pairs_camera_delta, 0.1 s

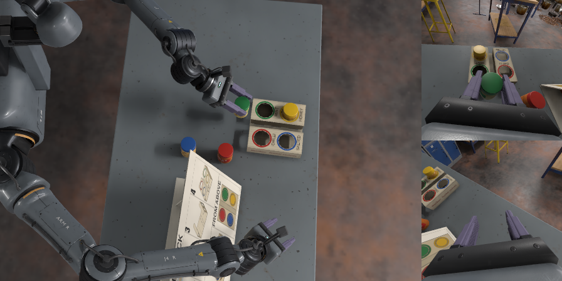R 189 249 1887, 52 -18 83, 65 72 -26, 60. L 95 -104 2023, 78 45 44, -32 88 -34, 43. Base. Camera 1965, 2 -35 -94

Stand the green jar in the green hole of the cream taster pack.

R: position x=+0 y=+0 z=+0 | L: position x=+41 y=-6 z=+3 rotation rx=+0.2 ry=-0.3 rz=-2.0 grip=-10 | base forward=+0 left=+0 turn_left=+0.0
